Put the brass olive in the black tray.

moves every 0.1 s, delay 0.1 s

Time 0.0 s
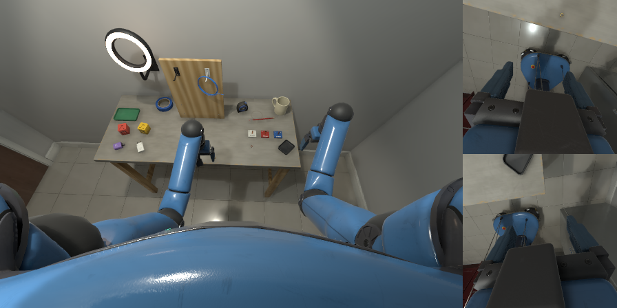C561 R596677359500600500600500503094e571643287 L469689348500600500600500503094e455648271

hold
B503501505
B509505517
B517510531
B523513542
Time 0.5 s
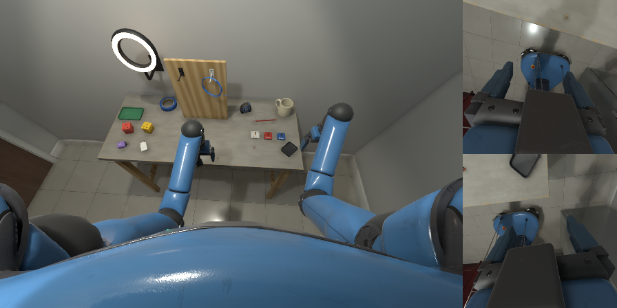C561 R595677360499600501600501503094e569643289 L468688348499600500600501503094e453648273

B526515547
B525515546
L499500500 B520512538
B512507525
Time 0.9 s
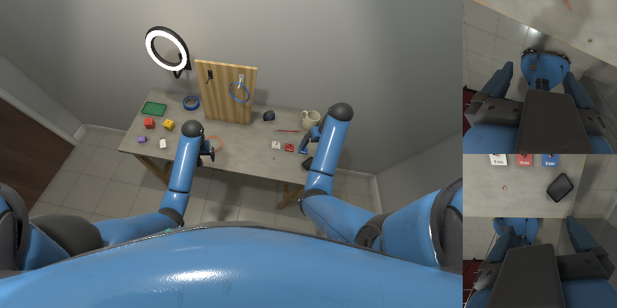C561 R596678358500600500600500503094e573643283 L469690347500600499600500503094e457648268

B504502510
hold
hold
hold
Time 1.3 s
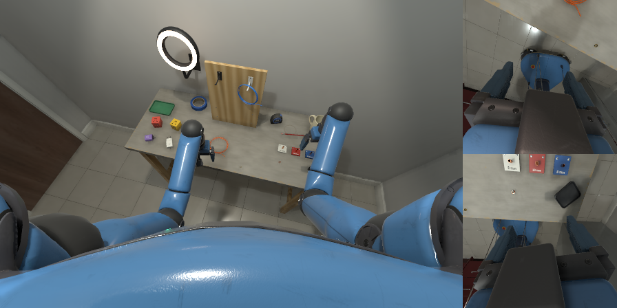C561 R595677360500600500600500503094e570643288 L468689348500600500600500503094e454648272

hold
R497500503
hold
hold
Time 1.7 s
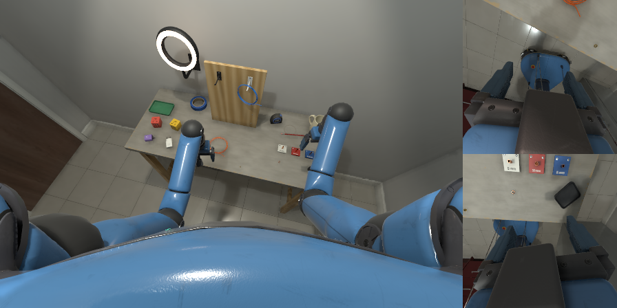C561 R596677359500600500600500503094e571643286 L469689347500600500600500503094e456648270

hold
hold
R490504500500500500489
R477508501500500500478
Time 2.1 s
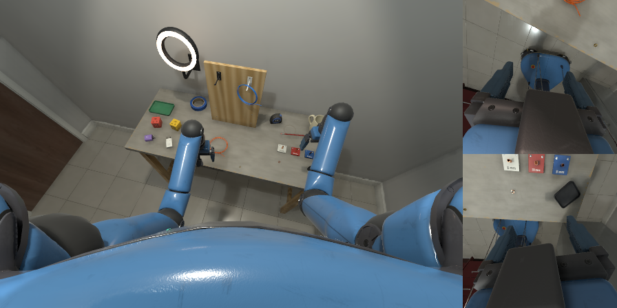C561 R594678359500600500600500503094e569644287 L469689348500600500600500503094e454648271

R465511501
R458513500500500500472
R454515499
R452516499500500500489
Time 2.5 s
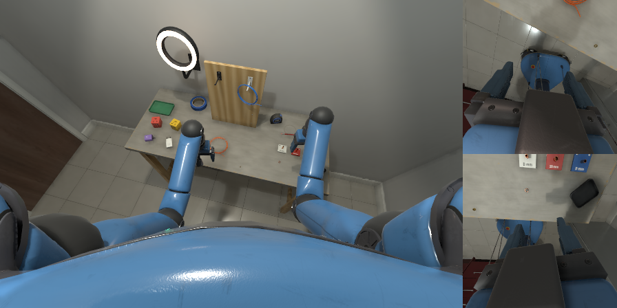C561 R579683359500600500600500503061e566645283 L469689347500600500600500503094e455648271

R452517500
R452517500500500501489
R452517500
R451516500501500501490
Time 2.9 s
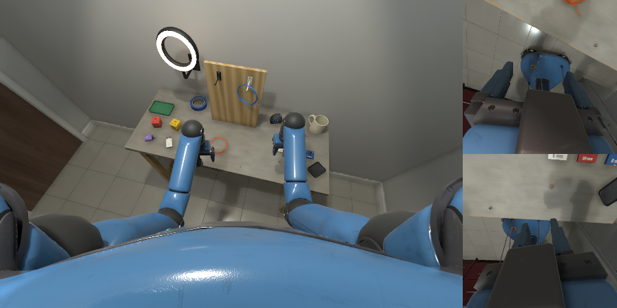C561 R557691358500600500600500503039e559647280 L469689348500600500600500503094e455648271

R451516500
R452517500500500500500
R452518500
R454520500
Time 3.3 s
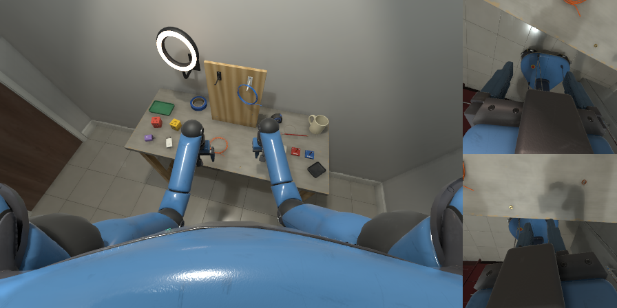C561 R536698358501600500600499503028e554647280 L469689348500600500600500503094e455648271

R459526500
R464533501
R475535501
R486534500
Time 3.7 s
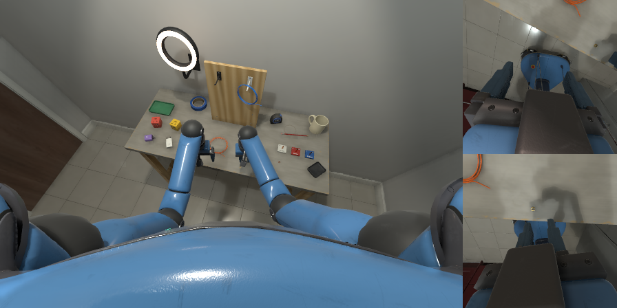C561 R518711357501600500600499503028e548645283 L469689348500600500600500503094e455648271

R494527500
R499519500
R500509500
R500502500
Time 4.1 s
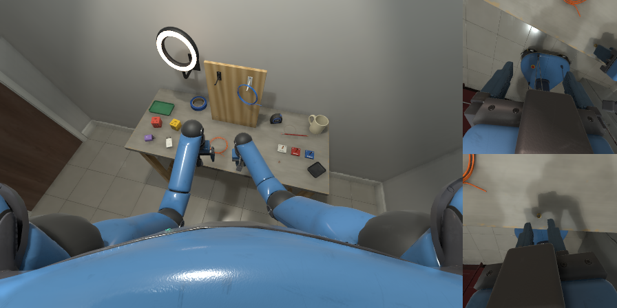C561 R516722357500600500600500503028e545644286 L469689347500600500600500503094e455648271

hold
hold
R500509500
R500518500
R500521501
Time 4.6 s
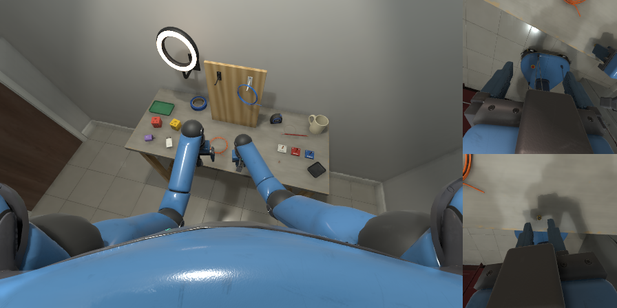C561 R516727357500600500600500503028e545643287 L469689348500600500600500503094e455648271

R500519501
R500514500
R500509499
hold
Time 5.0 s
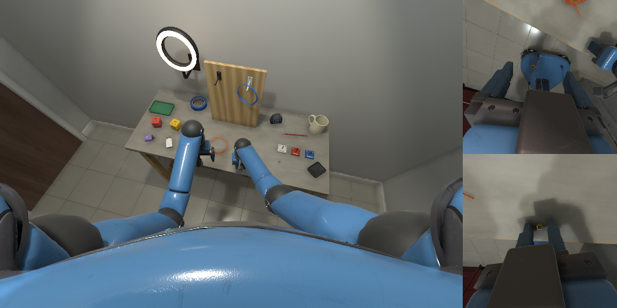C561 R516733357500600500600500503028e544641290 L469689347500600500600500503094e455648271

R500500500
hold
R500500500500500500471
hold
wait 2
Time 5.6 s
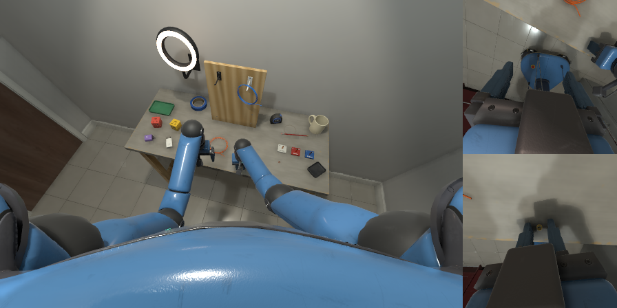C561 R516733358500600500600500503028e543641290 L469689348500600500600500503094e455648271

hold
hold
hold
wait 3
R502491500
